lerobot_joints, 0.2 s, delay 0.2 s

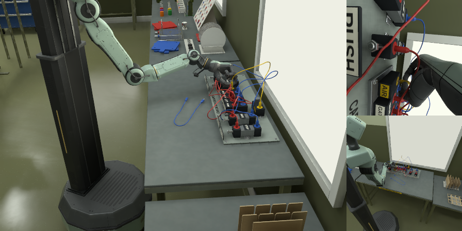R joints -45 22 81 -46 -51 -15, 680 370 75, 71 -46 -54, 59 81 8, 0, tips 20 44 129, 25 68 132, 8 54 77, -13 51 68. Torso joints 635. Base. Camera 1142 -1300 906, -38 77 -51, 91 42 -4
{"j1.pos": -44.6, "j2.pos": 21.6, "j3.pos": 81.3, "j4.pos": -46.4, "j5.pos": -50.7, "j6.pos": -15.5, "grip.pos": 0, "thumb_x.pos": 20.4, "thumb_y.pos": 44.0, "thumb_z.pos": 128.7, "index_x.pos": 24.7, "index_y.pos": 67.9, "index_z.pos": 132.0, "middle_x.pos": 8.4, "middle_y.pos": 54.2, "middle_z.pos": 76.8, "ring_x.pos": -13.4, "ring_y.pos": 51.0, "ring_z.pos": 68.3, "t1.pos": 634.8, "forward.pos": 0.0, "left.pos": 0.0, "turn_left.pos": 0.0}

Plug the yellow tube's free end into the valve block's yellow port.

{"j1.pos": -44.6, "j2.pos": 20.7, "j3.pos": 80.2, "j4.pos": -48.2, "j5.pos": -48.6, "j6.pos": -12.3, "grip.pos": 0, "thumb_x.pos": 26.9, "thumb_y.pos": 71.4, "thumb_z.pos": 110.8, "index_x.pos": 30.6, "index_y.pos": 40.5, "index_z.pos": 111.6, "middle_x.pos": 8.4, "middle_y.pos": 54.2, "middle_z.pos": 76.5, "ring_x.pos": -13.4, "ring_y.pos": 52.1, "ring_z.pos": 67.2, "t1.pos": 634.5, "forward.pos": 0.0, "left.pos": 0.0, "turn_left.pos": 0.0}
